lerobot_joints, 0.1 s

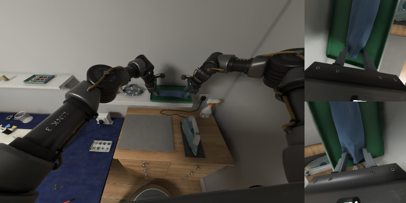R joints 103 36 -118 80 -51 7 -126, 679 -303 1162, 32 17 -93, 94 -14 30, 45. L joints 94 -16 -118 31 -49 28 -129, 711 -91 1163, 23 -36 -90, -94 14 -30, 45. Torso joints 947. Base. Head -5 45. Camera 132 -8 1645, 70 -6 -71, -9 -100 0
{"right_j1.pos": 103.0, "right_j2.pos": 36.0, "right_j3.pos": -117.8, "right_j4.pos": 79.9, "right_j5.pos": -51.5, "right_j6.pos": 7.0, "right_j7.pos": -126.2, "right_grip.pos": 41, "left_j1.pos": 94.0, "left_j2.pos": -15.8, "left_j3.pos": -117.9, "left_j4.pos": 30.9, "left_j5.pos": -48.9, "left_j6.pos": 27.6, "left_j7.pos": -129.3, "left_grip.pos": 41, "t1.pos": 946.5, "forward.pos": 0.0, "left.pos": 0.0, "turn_left.pos": 0.0, "pan.pos": -5.0, "tilt.pos": 45.1}

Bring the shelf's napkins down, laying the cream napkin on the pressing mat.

{"right_j1.pos": 104.7, "right_j2.pos": 37.6, "right_j3.pos": -117.4, "right_j4.pos": 83.7, "right_j5.pos": -52.0, "right_j6.pos": 4.4, "right_j7.pos": -125.1, "right_grip.pos": 46, "left_j1.pos": 96.2, "left_j2.pos": -10.9, "left_j3.pos": -112.5, "left_j4.pos": 41.1, "left_j5.pos": -49.9, "left_j6.pos": 19.8, "left_j7.pos": -128.3, "left_grip.pos": 46, "t1.pos": 946.6, "forward.pos": 0.0, "left.pos": 0.0, "turn_left.pos": 0.0, "pan.pos": -5.0, "tilt.pos": 45.1}
